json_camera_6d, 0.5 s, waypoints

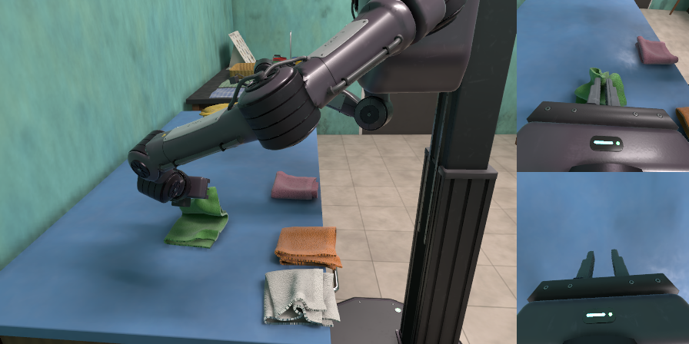R -47 -139 1275, -32 83 47, 24 -40 88, 32. L -149 44 957, 23 11 97, 97 6 -23, 9. Base. Camera 1285, -4 -91 -41
{"right": {"position": [-0.047, -0.139, 1.275], "rotation": [-0.916, -0.395, 0.071, 0.243, -0.404, 0.882], "gripper": 0.032}, "left": {"position": [-0.149, 0.044, 0.957], "rotation": [0.087, -0.991, 0.097, 0.970, 0.062, -0.234], "gripper": 0.009}, "base": [0.000, 0.000, 0.000]}

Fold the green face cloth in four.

{"right": {"position": [-0.047, -0.139, 1.275], "rotation": [-0.916, -0.395, 0.071, 0.243, -0.404, 0.882], "gripper": 0.032}, "left": {"position": [-0.150, 0.069, 0.960], "rotation": [0.058, -0.998, 0.009, 0.972, 0.054, -0.230], "gripper": 0.005}, "base": [0.000, 0.000, 0.000]}
